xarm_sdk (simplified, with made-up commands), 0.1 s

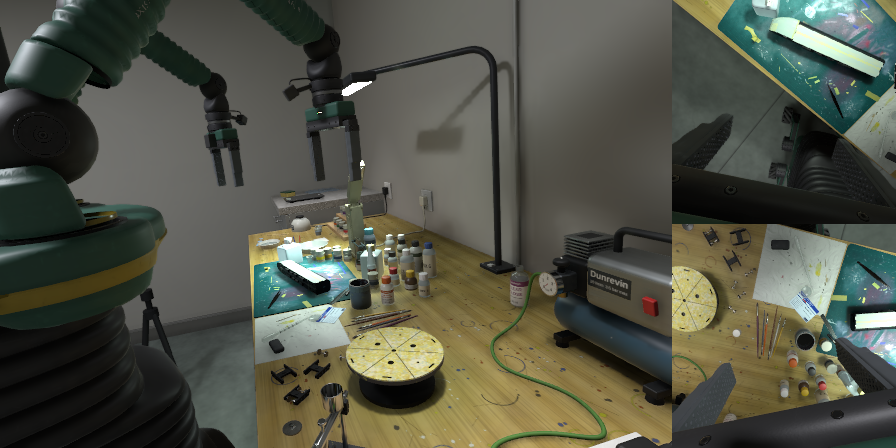R 548 -117 1097, 0 0 -100, 0 100 0, 110. L 481 288 1090, 0 0 -100, 0 -100 0, 110. Base. Camera 47 -742 1162, 60 77 -21, 77 -63 -11
right.set_servo_cartesian([547.8, -116.7, 1096.6, -179.9, -0.2, -180.0])
right.set_gripper_position(850)
left.set_servo_cartesian([481.3, 288.4, 1089.8, 179.9, 0.2, 0.0])
left.set_gripper_position(850)
base.move(0.0, 0.0, 0.0)

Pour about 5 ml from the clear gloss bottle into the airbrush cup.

right.set_servo_cartesian([546.3, -115.0, 1097.6, -179.8, -0.1, -180.0])
left.set_servo_cartesian([479.8, 290.1, 1090.1, 179.9, 0.1, 0.0])
base.move(27.9, 36.6, 2.1)
